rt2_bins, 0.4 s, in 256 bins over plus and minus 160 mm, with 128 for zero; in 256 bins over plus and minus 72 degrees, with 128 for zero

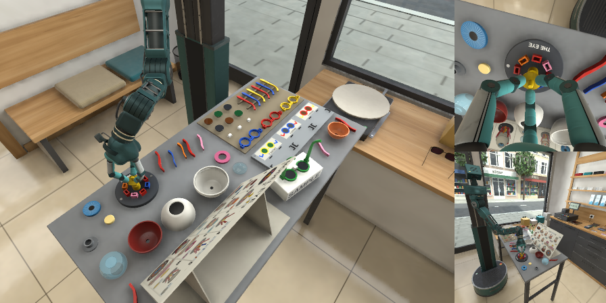R 523 286 73, 9 6 -99, -94 33 -7, 20, tips 0 -18 152, 16 9 153, -16 9 152. Base. Camera 719 824 759, -51 -41 -75, -63 77 1

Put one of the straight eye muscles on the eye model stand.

0 128 128 136 128 128 128 220 128 128 128 128 128 128 128 128 128 128 128 128
